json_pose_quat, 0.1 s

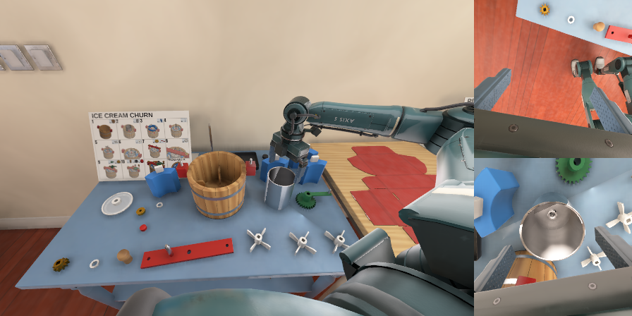R 420 -367 170, -1 1 -100, -99 -10 1, 110. L 387 329 331, 0 1 -100, -33 -94 -1, 110. Base. Head -26 39. Camera 106 -37 561, 70 -34 -63, -44 -90 0
{"right": {"position": [0.420, -0.367, 0.170], "rotation": [0.000, -0.743, 0.669, 0.005], "gripper": 0.110}, "left": {"position": [0.387, 0.329, 0.331], "rotation": [0.003, -0.986, 0.167, 0.003], "gripper": 0.110}, "base": [0.000, 0.000, 0.000], "head": [-0.450, 0.680]}

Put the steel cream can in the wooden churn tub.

{"right": {"position": [0.421, -0.367, 0.153], "rotation": [0.001, -0.743, 0.669, 0.000]}}
